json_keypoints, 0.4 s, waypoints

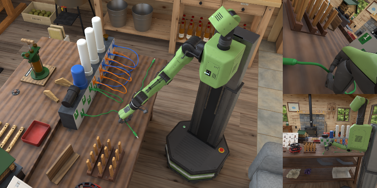R 497 -341 829, 1 -10 -99, 89 -45 6, 0, tips 18 37 107, 19 53 108, 7 45 63, -10 43 56. Base. Camera 1243 396 2345, -50 -40 -76, -63 78 0
{"arm": {"points": [495.8, -328.9, 948.8, 488.3, -336.5, 828.9, 506.1, -345.4, 830.0], "thumb": [17.7, 37.4, 107.2], "index": [18.8, 53.5, 108.2], "middle": [6.8, 44.8, 62.9], "ring": [-9.8, 42.6, 55.6]}, "base": [0.0, 0.0, 0.000]}

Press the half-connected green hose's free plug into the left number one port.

{"arm": {"points": [498.0, -342.3, 923.5, 485.2, -344.9, 803.8, 503.2, -355.6, 803.9], "thumb": [17.8, 44.5, 103.0], "index": [19.9, 47.3, 105.0], "middle": [6.8, 44.9, 62.7], "ring": [-9.8, 42.1, 56.0]}, "base": [0.1, 0.0, 0.001]}
